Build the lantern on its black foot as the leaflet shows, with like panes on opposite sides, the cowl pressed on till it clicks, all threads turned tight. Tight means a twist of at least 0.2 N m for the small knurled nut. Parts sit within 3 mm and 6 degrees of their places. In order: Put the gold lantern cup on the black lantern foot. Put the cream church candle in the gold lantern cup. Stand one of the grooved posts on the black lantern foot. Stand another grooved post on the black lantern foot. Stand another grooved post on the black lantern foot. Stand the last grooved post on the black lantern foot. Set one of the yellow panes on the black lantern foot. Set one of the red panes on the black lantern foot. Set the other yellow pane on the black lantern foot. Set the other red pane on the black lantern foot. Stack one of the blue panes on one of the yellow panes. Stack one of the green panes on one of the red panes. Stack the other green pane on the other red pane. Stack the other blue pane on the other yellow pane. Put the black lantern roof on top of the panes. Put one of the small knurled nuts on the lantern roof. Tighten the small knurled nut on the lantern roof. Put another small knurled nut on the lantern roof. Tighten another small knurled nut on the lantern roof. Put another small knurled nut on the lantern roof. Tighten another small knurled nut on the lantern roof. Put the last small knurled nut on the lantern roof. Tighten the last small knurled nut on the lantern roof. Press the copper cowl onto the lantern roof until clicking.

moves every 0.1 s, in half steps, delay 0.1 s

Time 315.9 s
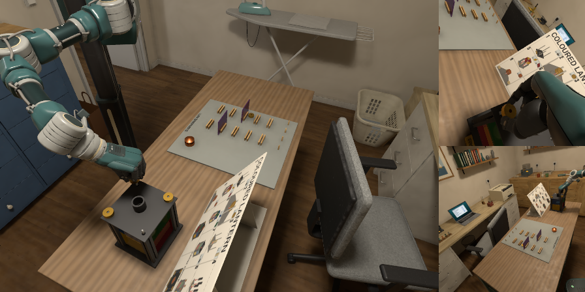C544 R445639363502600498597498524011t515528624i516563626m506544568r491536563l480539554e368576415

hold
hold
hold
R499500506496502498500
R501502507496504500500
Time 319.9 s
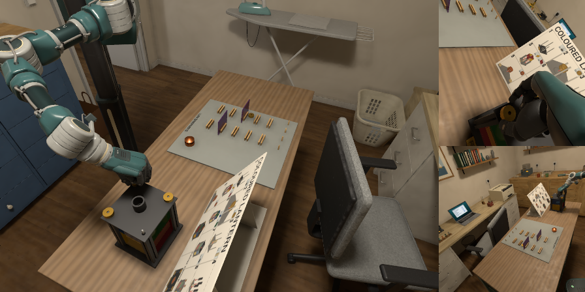C544 R447643363500600499598500521022t515520625i515571626m507543572r491533567l478539559e370577414

R515500529500492500500
R521498526500492500500
R528498516500492500500
R531498504500492500500t500505499
R528500491500492500500
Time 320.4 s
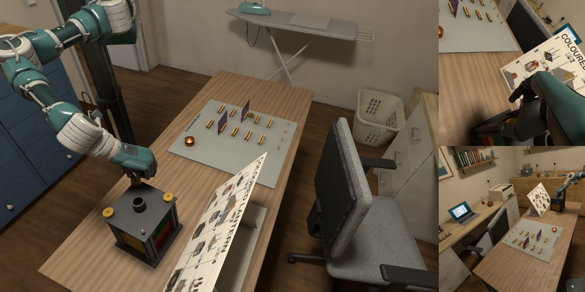C544 R450643369500600499597501526024t516518625i515571626m507543572r491533567l478539559e370576414

R524500483498492499500
R514500476498492499500
R502500472500492500500
R488502474500492500500
R477502482500492500500
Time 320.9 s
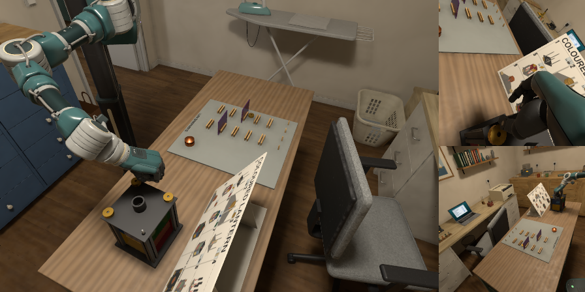C544 R456643365500600499594500533014t518528624i515571626m507543572r491533567l478539559e378578410

R470500492498492499500
R468500502500492500500
R467500513500492500500
R472500522500492500500
R481498531500494500500
